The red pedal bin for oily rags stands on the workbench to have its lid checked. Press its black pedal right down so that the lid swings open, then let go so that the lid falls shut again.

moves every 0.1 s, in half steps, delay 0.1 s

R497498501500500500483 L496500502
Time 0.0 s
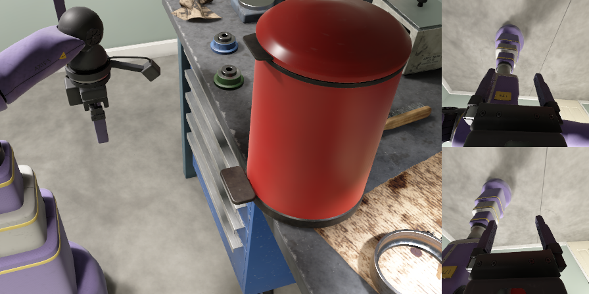C544 R448643408500600500530500405068e404607374 L422623469500600500530500405068e397586518

R508502503500502496500
R525510501501506491466
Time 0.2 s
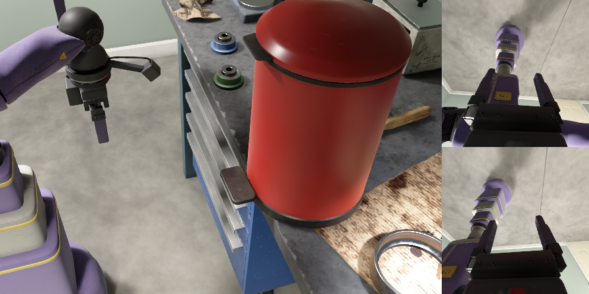C544 R449644408501600500530500405065e405607375 L422623469500600500530500405068e397586518

R547518501501508487500
R566524504503512480466 L497498501
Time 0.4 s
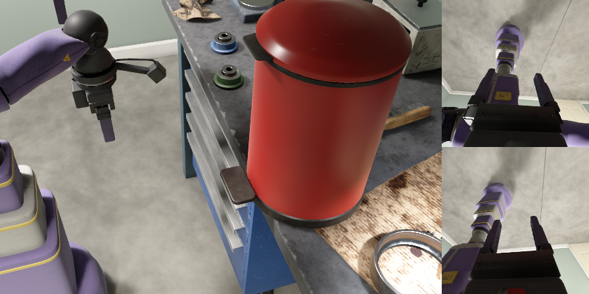C544 R454646408505600501527499404036e406606376 L422623469500600500530500405068e397586518

R579528505503514476500e531502522
R587532505503516473478
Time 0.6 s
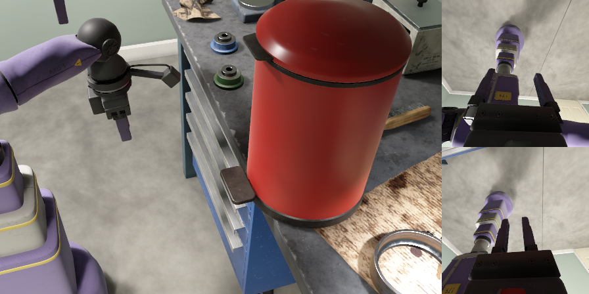C544 R461648409512599501523499403017e407606377 L422623469500600500530500405068e397586518

R589536504503516473500
R589536504504516472500
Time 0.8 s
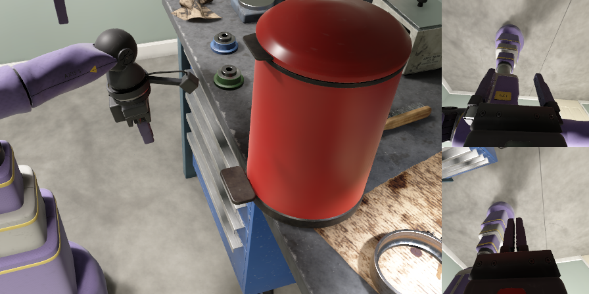C544 R474654409523597501515498401000e413607381 L422623469500600500530500405068e397586518

R588538503502518471500
R587540505502518471500
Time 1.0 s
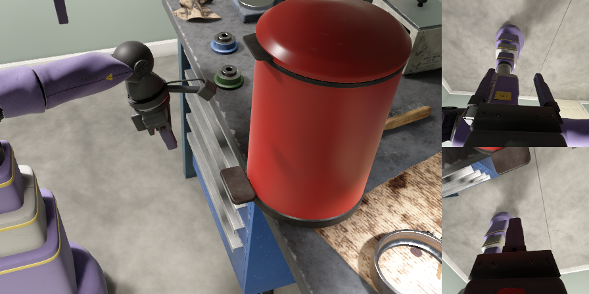C544 R481657409530595501510498401000e415607383 L422623469500600500530500405068e397586518

R584544505504516472500
R581546506504516472500
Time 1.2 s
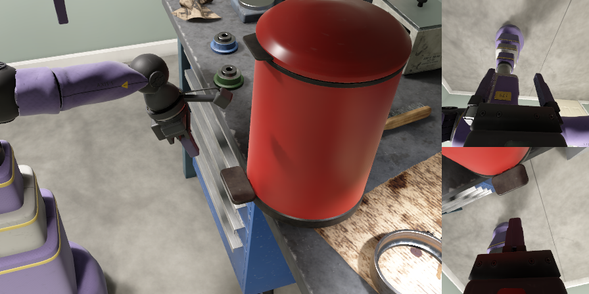C544 R493663410542591499502498400000e421610390 L422623469500600500530500405068e397586518

R570546506501514475500e540530556
R552544507502508482500e536534556
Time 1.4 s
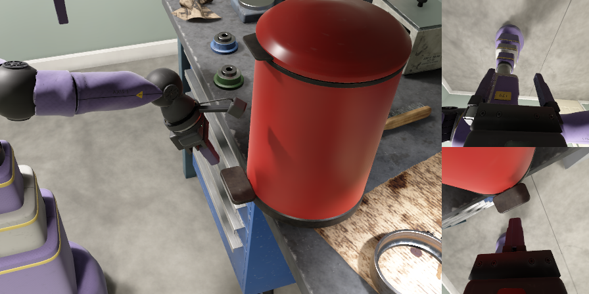C544 R500667410548588498497499400000e424612392 L422623469500600500530500405068e397586518

R535534508502504489500
R517524506501504494500
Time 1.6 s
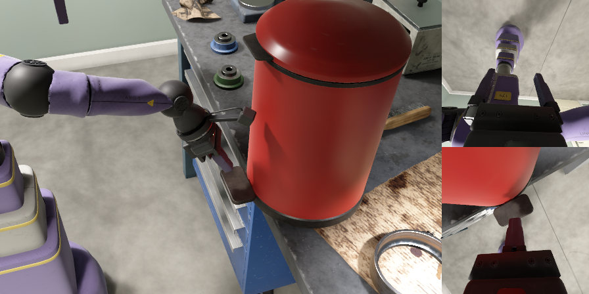C544 R506672411552585497495500400000e427615398 L422623469500600500530500405068e397586518

R505512503500502496500
R498504503
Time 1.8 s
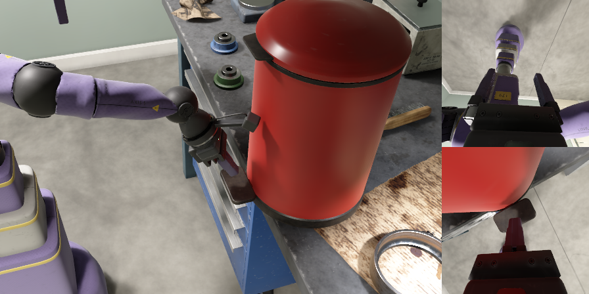C544 R508675411554584497493500400000e429618401 L422623469500600500530500405068e397586518

hold
hold
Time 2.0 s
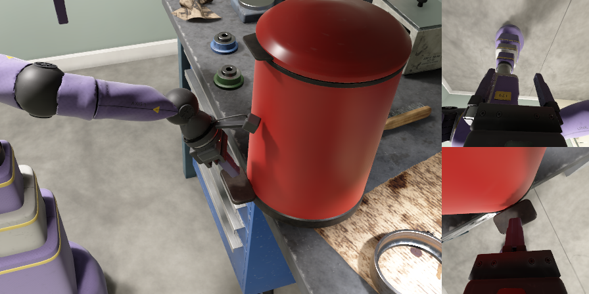C544 R508675411554584497493500400000e429618402 L422623469500600500530500405068e397586518

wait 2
R492496502
R489494503
R489494503
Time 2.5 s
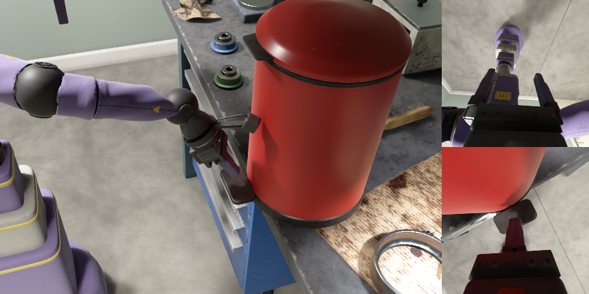C544 R508675411554584497493500400000e429618402 L422623469500600500530500405068e397586518

hold
hold
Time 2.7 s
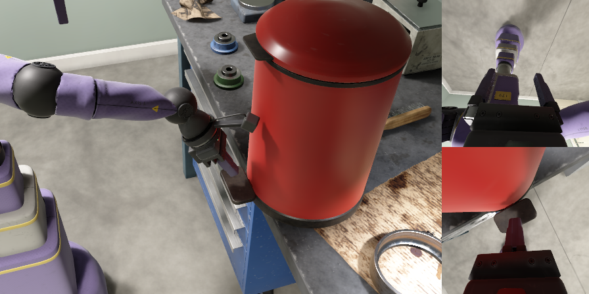C544 R508675412554584497493500400000e429618401 L422623469500600500530500405068e397586518

R500508504
R505520503
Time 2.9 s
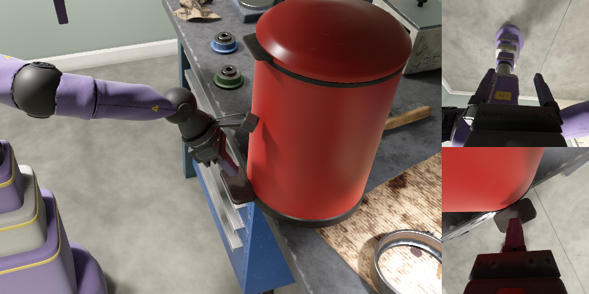C544 R508675412554584497493500400000e429619402 L422623469500600500530500405068e397586518

R505530503
R502534504
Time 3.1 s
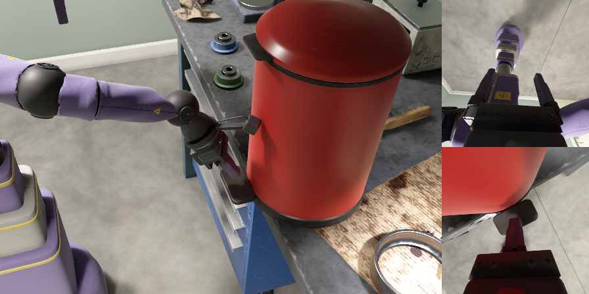C544 R509677412554584497493500400000e430620403 L422623469500600500530500405068e397586518

R496526502
R493514503
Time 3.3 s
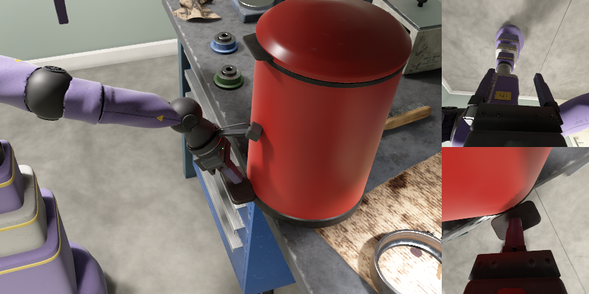C544 R510682412554584497493500400000e430624406 L422623469500600500530500405068e397586518

R492514502
R493520503
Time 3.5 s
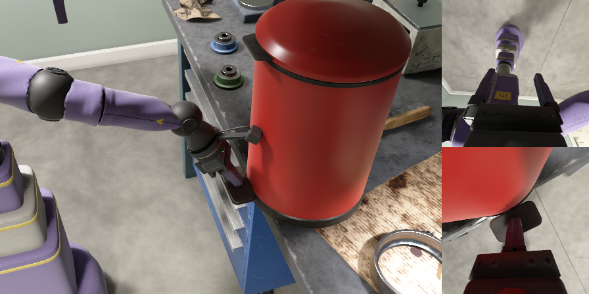C544 R510682412555583497493500400000e431625407 L421623469500600500530500405068e397586518

R493524503
R494526501
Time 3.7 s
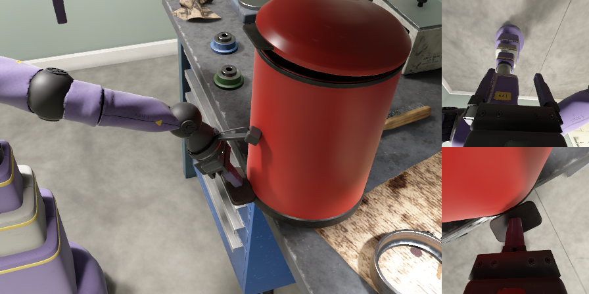C544 R510683412555583497493500400000e431626408 L421623469500600500530500405068e397586518

R494526501
R493526503
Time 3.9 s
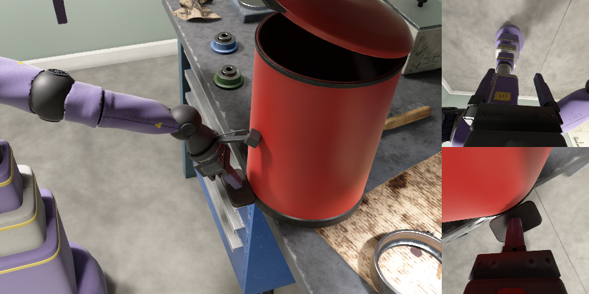C544 R510685412555583497493500400000e431629410 L421623469500600500530500405068e397586518

R493524503
R493524503
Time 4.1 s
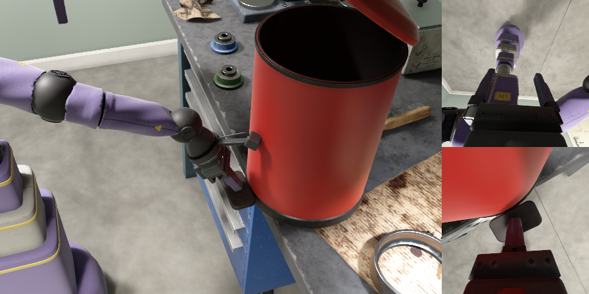C544 R510687412555583496493500400000e431630411 L421623469500600500530500405068e397586518

R493520503
R493514503
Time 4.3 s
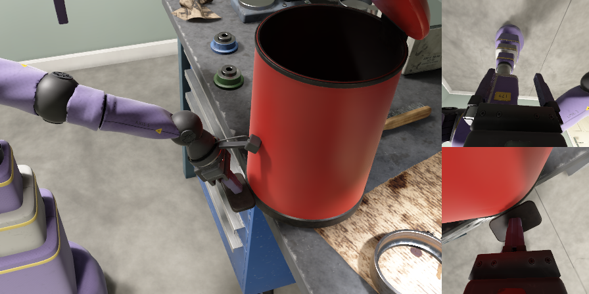C544 R510688412555583496493500400000e431631412 L422623469500600500530500405068e397586518

hold
hold
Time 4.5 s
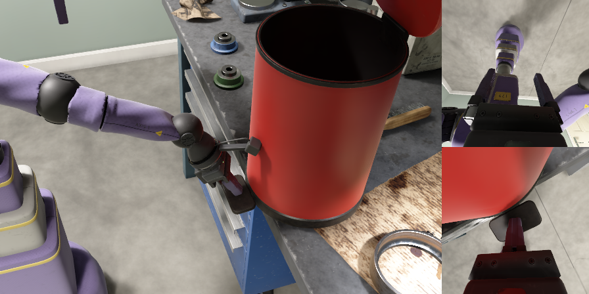C544 R510690412555584496493500400000e431632413 L422623469500600500530500405068e397586518

hold
R493494503
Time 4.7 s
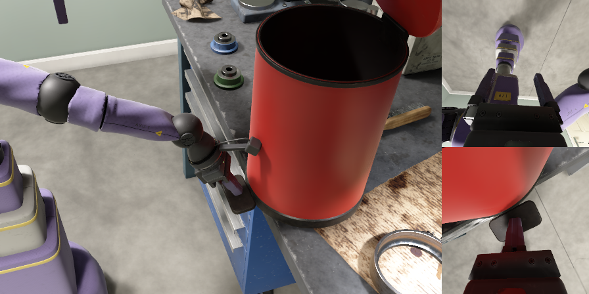C544 R510690412555584496493500400000e431632413 L422623469500600500530500405068e397586518

R493482503
R493472503
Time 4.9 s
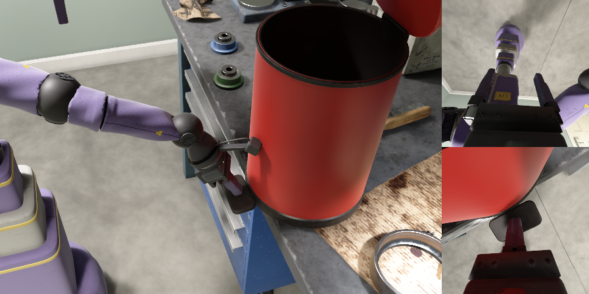C544 R511689412554584497493500400000e431630411 L422623469500600500530500405068e397586518

R489466503
R487462501
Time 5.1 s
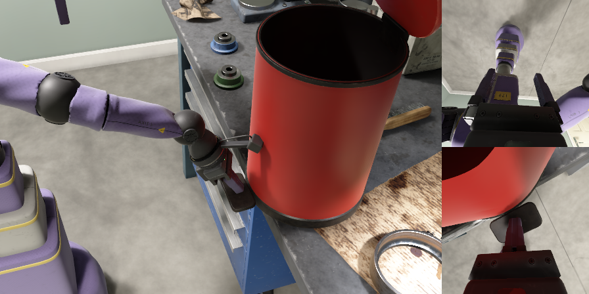C544 R511687412554584497493500400000e431629410 L422623469500600500530500405068e397586518

R490460501500500500510
R486454500500500500508
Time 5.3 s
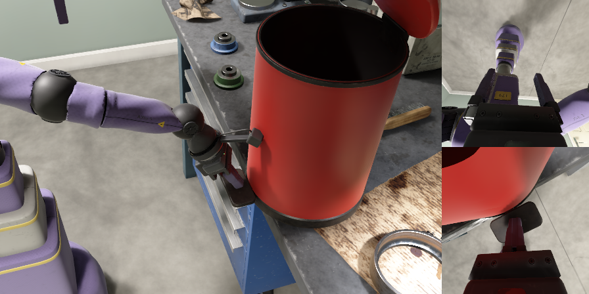C544 R511683412554584497493500400000e431626407 L422623469500600500530500405068e397586518

R476446497500500500534e493456470
R457440490e479452447
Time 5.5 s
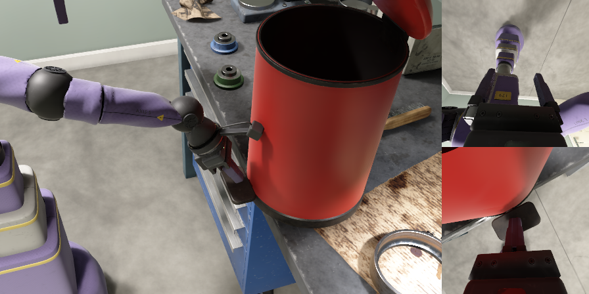C544 R510677412554584497493500400005e429619402 L422623469500600500530500405068e397586518

R441438485500500500540
R433442482500500500540
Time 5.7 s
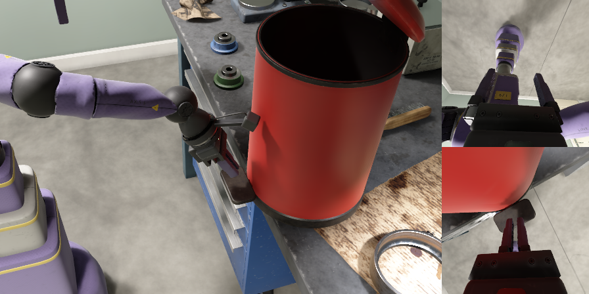C544 R505671410554584497493500400020e425614394 L422623469500600500530500405068e397586518

R432450481500500500540
R441464485
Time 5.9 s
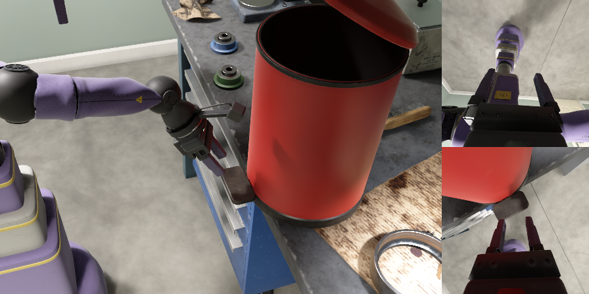C544 R498664408555584497493500400049e419611386 L422623469500600500530500405068e397586518

R457478490
R477490495
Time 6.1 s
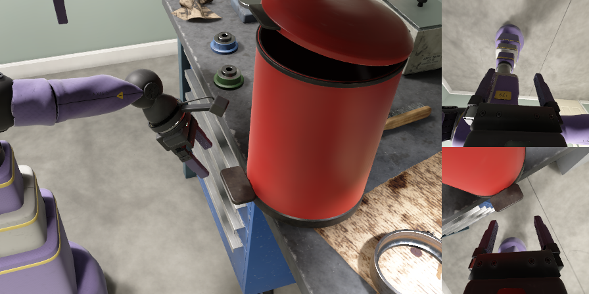C544 R492661406555584497493501400067e415611382 L421623469500600500530500405068e397586518

hold
hold
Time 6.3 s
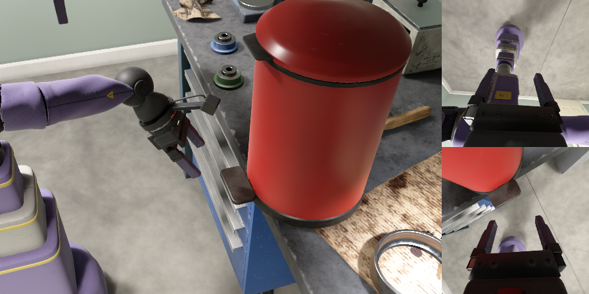C544 R491661406555584497493500400067e415611382 L422623469500600500530500405068e397586518

hold
hold
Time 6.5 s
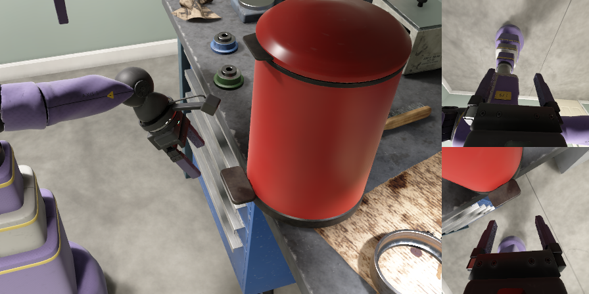C544 R491661406554584497493500400067e415611382 L422623469500600500530500405068e397587518

hold
hold
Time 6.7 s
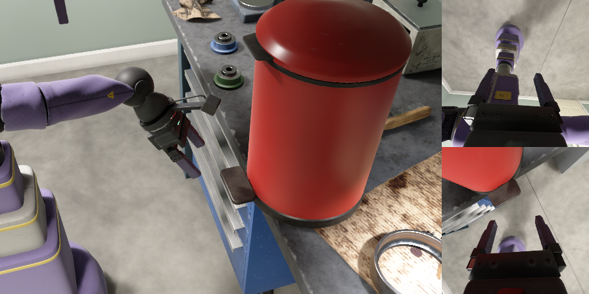C544 R491661406554584497493500400067e415611382 L422623469500600500530500405068e397586518

R497498501
hold
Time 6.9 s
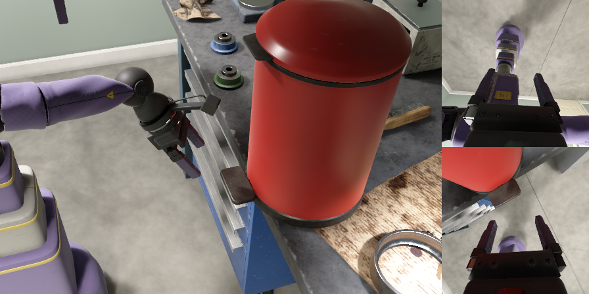C544 R491661405554584497493500400067e415611382 L422623469500600500530500405068e397586518

hold
hold
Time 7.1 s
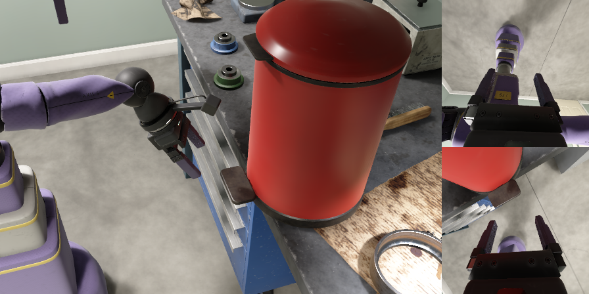C544 R491661405554584497493500400067e415611382 L422623469500600500530500405068e397586518

hold
hold
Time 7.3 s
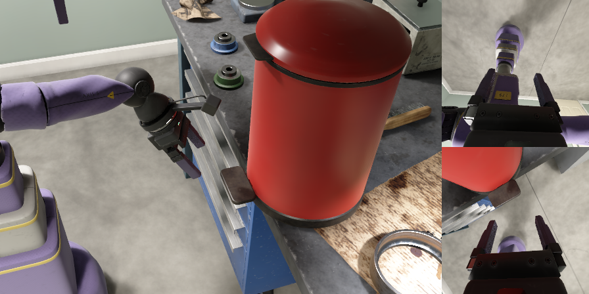C544 R491661405554584497493500400067e415611382 L422623469500600500530500405068e397586518

done
